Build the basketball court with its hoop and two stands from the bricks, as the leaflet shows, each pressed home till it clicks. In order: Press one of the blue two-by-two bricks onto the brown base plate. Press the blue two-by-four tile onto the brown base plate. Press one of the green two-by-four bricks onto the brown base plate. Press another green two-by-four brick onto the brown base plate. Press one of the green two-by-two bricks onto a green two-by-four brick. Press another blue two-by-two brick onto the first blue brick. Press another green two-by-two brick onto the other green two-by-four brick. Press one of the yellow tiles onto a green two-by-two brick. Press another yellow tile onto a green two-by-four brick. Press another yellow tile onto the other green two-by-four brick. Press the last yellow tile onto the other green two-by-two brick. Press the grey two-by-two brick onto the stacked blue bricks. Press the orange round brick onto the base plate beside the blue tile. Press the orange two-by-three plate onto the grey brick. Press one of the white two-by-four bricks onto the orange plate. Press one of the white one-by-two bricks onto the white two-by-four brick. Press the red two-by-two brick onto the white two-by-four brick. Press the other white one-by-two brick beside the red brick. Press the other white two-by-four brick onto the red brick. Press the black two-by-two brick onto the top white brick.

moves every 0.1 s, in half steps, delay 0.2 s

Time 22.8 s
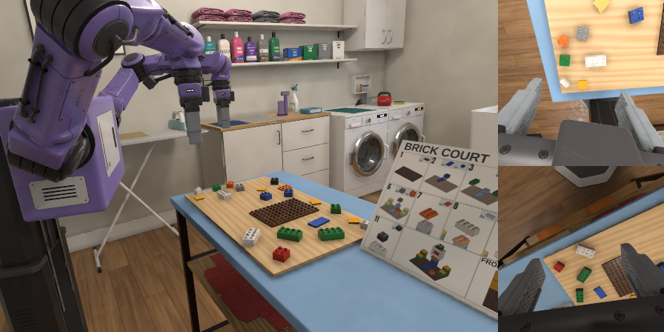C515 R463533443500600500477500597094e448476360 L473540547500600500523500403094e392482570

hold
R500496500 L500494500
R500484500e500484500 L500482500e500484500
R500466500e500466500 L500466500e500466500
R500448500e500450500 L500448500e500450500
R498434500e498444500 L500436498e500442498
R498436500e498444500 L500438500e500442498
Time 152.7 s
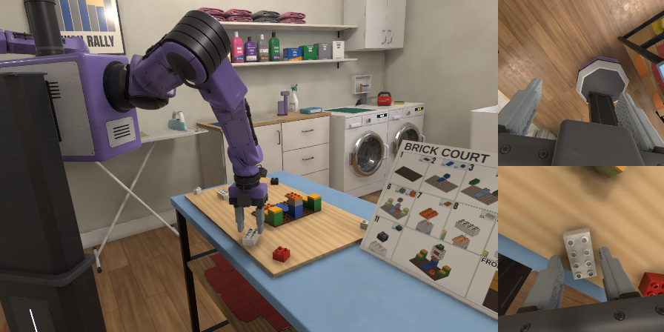C515 R494601448500600500596500471045e479486392 L332516582500600500597500475094e275457521

R500516500
R500508500
R500502500500500500460
R500498500500500500460
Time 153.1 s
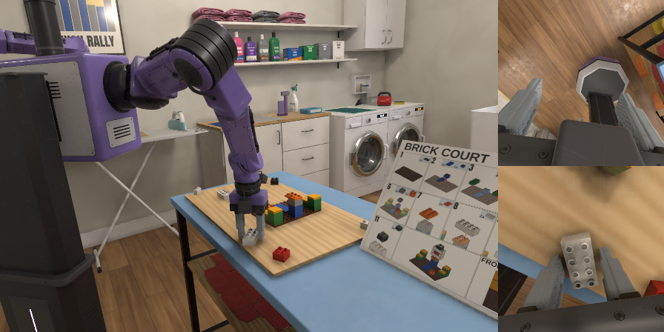C515 R494604448500600500596500471045e481488393 L332516582500600500597500475094e275457521

R500498500500500500465
hold
R500496500
R500476502
R505452505500502500500
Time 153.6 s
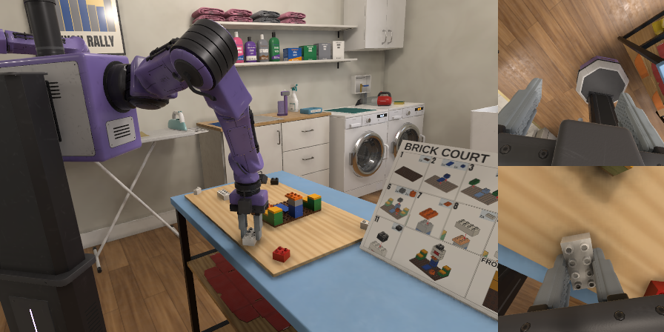C515 R494604448500600500596500471031e480488392 L332516582500600500597500475094e275457521

R520420518500512500500
R539398536500528500500
R565402559500544500500
R586422580500558502500
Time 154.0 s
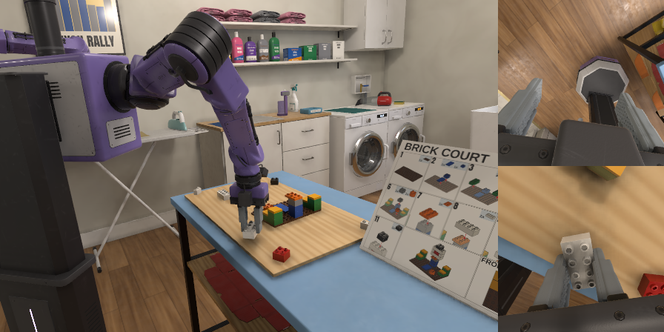C515 R496595450500600500594500467031e476483391 L332516582500600500597500475094e275457521

R602448596500566502500
R611466605500570500500
R611482605500566500500e590544578
R605494600500556498500e583538583
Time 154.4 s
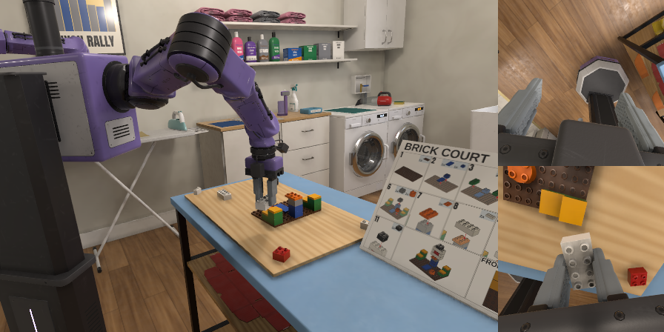C515 R510582463499600500578500438031e485489396 L332516582500600500597500475094e275457521

R580512579502538498500e563530573
R553524552502520498500e543522555
R527524525502508498500
R511514509
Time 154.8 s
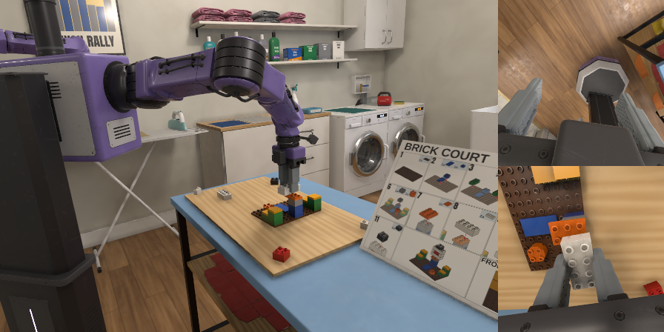C515 R527582479499600500556500417031e497495409 L332516582500600500597500475094e275457521

hold
hold
hold
hold
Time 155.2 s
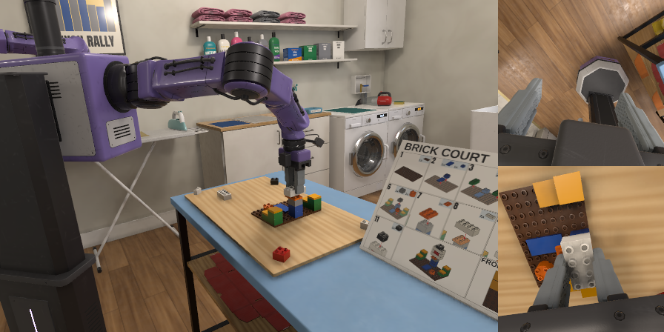C515 R529585481500600500554500416031e498495410 L332516582500600500597500475094e275457521

R502508502
R502512502
R500512500
R496506497
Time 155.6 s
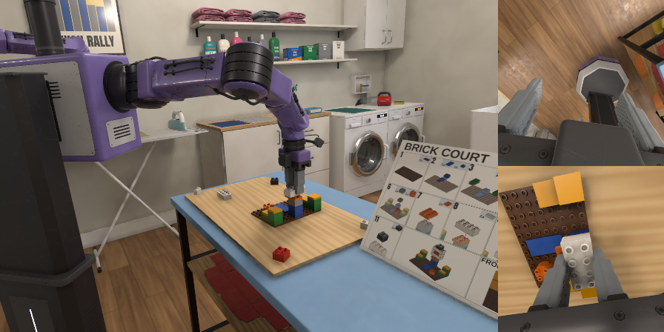C515 R529586481500600500554500416031e499496411 L332516582500600500597500475094e275457521

R498504496
R502504496
R504502500
R502502502
